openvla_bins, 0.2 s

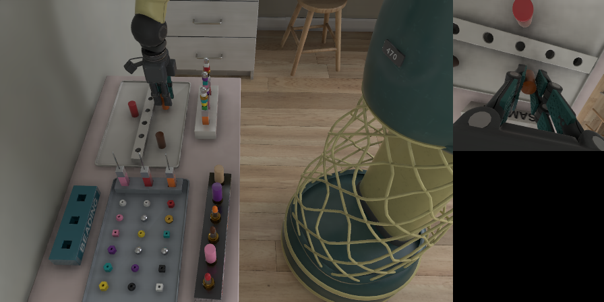R -186 -160 1062, 1 60 80, 8 -79 60, 19. Camera 796, 0 -61 -79

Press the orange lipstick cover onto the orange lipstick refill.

129 117 108 128 128 128 1
